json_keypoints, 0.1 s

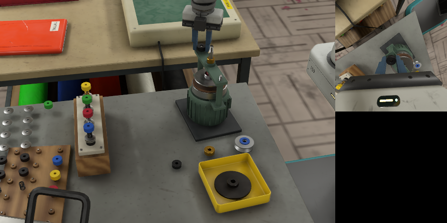R 558 -43 216, 0 0 -100, -89 46 0, 27. Base. Camera 920 1184 1020, -16 -75 -64, -98 21 0
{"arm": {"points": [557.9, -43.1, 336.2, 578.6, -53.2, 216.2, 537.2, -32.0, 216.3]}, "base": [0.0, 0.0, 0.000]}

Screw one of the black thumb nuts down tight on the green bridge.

{"arm": {"points": [557.6, -43.1, 336.3, 563.7, -51.0, 216.3, 552.1, -34.3, 216.3]}}
